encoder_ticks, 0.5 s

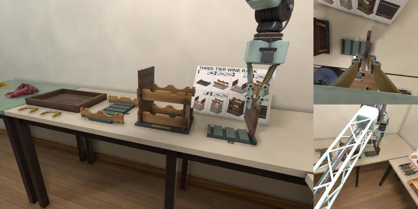R joints 41 66 53 0 61 -42, 819 -686 163, 1 0 -100, 1 -100 0, 11. Torso joints 235. Base. Camera 80 -531 377, 89 32 -33, 34 -94 1
2515,2795,2655,2049,2738,1571,11,235,0,0,2048

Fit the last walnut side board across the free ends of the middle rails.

2465,2700,2765,2048,2729,1622,0,235,0,0,2048
